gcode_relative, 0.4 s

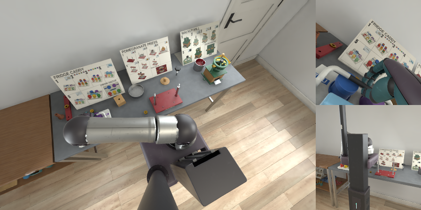R 465 482 82, 49 1 -87, 87 1 49, 9, tips 14 32 125, 24 56 126, 6 56 125, -10 43 56, -22 42 51. Base. Camera -2 133 904, 39 -17 -90, -40 -92 0

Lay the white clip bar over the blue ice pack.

G91 G1 X4.4 Y-0.6 Z-1.5 A-0.7 B25.7 C-0.4 S25.8
M100 (thumb) 0.8 -5.0 -1.0
M100 (index) -1.0 9.4 -1.1
M100 (middle) 0.1 8.2 -0.2
M100 (ring) 0.2 -2.7 6.7
M100 (little) -0.4 -1.0 4.0
